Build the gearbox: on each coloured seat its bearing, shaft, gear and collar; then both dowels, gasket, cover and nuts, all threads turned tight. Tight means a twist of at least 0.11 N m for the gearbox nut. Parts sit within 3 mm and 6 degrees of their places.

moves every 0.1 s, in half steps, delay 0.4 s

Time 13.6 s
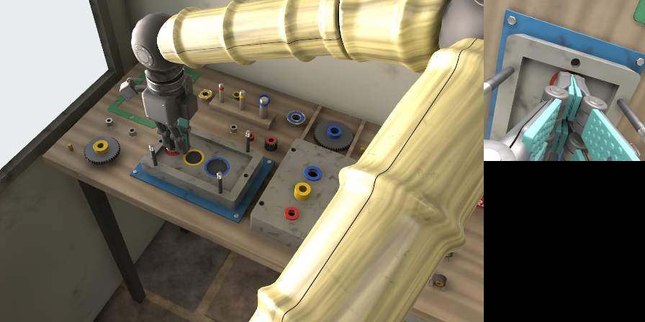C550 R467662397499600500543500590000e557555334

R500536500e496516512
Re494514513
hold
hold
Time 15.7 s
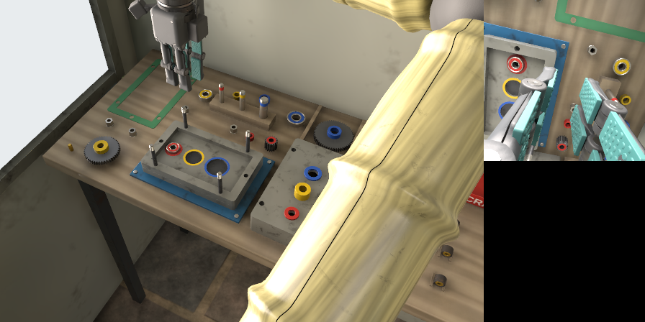C550 R473638422499600499551501586040e551552337

R507542533502502499500e486528522
R503534516e494518513
R501528504e500514506
R500514500
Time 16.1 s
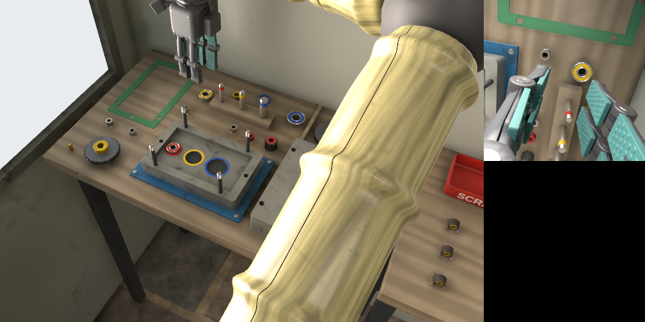C550 R477648438499600499554501584040e546559344

R499506498
hold
hold
R500530500
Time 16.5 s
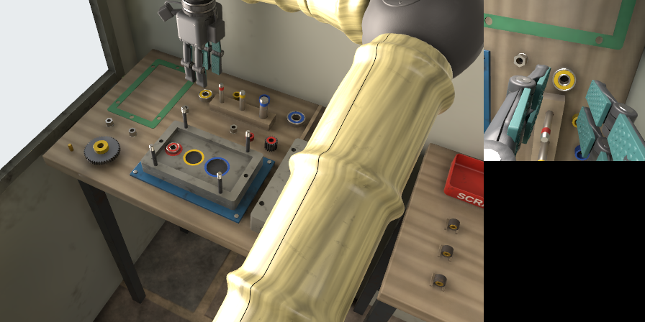C550 R478655443499600500555501584040e544564348

R501558497499500498500
R499558498e498526511
R500536500e501520508
R500520500e501512504
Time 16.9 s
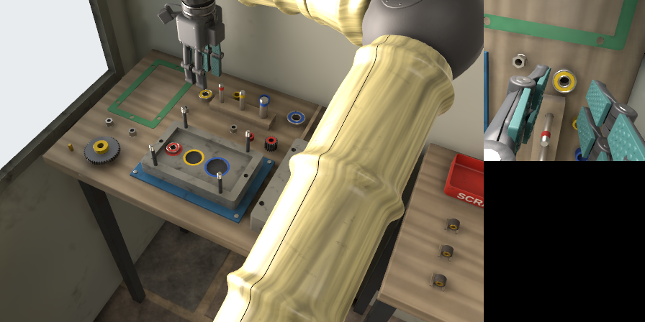C550 R478656442499600500555500584040e544564348

R500514500e501508502
R498510501
hold
R499498498502500499460
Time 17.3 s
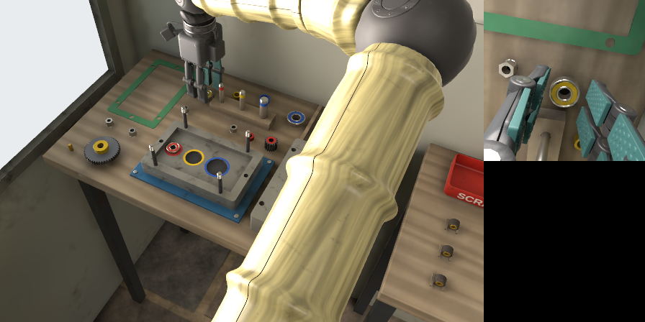C550 R478667442500600500555500584040e543569350

hold
hold
hold
hold
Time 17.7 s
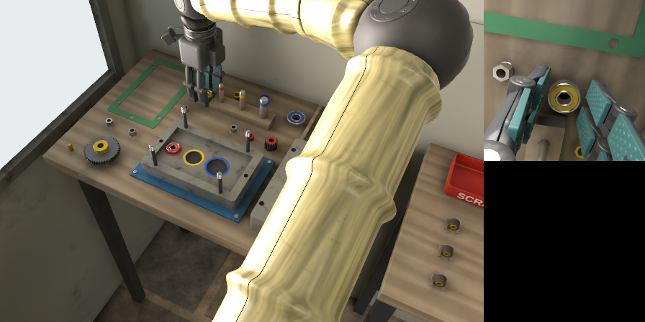C550 R478669442500600500555500584039e543570350

hold
R500480500
R499458498
R499432492500498500500e507470485
R499414484498496501500e511462477
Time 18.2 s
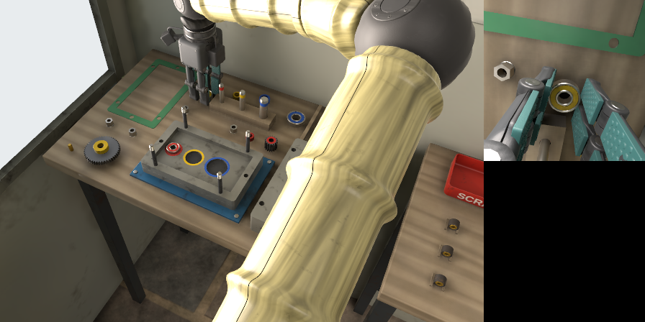C550 R478668442500600500555499584029e543570350

R499406466498496501500e518452466
R497408446500494500500e524446458
R496424425500494500500e534448450
R496444408498494501500e541456446
